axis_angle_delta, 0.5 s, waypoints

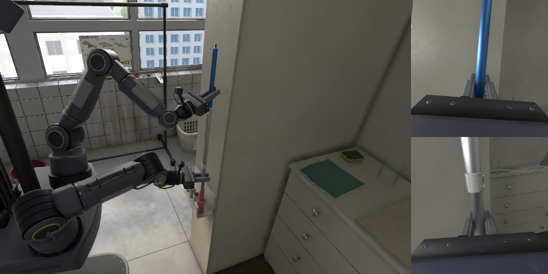R 649 145 839, 99 1 -14, 1 -100 0, 19. L 649 151 1285, 87 35 34, 37 -93 0, 17. Base. Camera 344 -795 1715, 24 80 -55, 97 -24 7

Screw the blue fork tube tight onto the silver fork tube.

right position: -0.3 1.1 0.0; rotation: 0.00 0.00 1.00 35.2; gripper: 1.1
left position: 0.0 -1.2 0.0; rotation: 0.00 -0.01 -1.00 40.1; gripper: 1.0
base: 0.0 0.0 0.0
